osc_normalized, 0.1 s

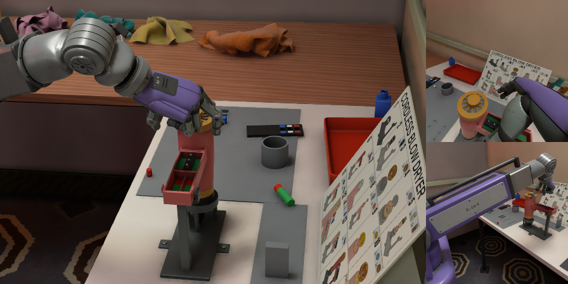R 671 100 243, -4 40 -92, 98 19 4, 91, tips 16 -7 122, 21 102 120, 6 96 124, -9 32 78, -18 33 70. Base. Camera 1076 -865 795, -31 82 -49, 94 33 -4

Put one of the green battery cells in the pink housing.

[0.000, 0.000, 0.000, 0.000, 0.000, 0.000, -1.00, 0.000, 0.000, 0.000, 0.007, 0.012, -0.002, 0.000, 0.000, 0.000, 0.000, 0.000, 0.000, 0.000, 0.000, 0.000, 0.000, 0.000, 0.000]
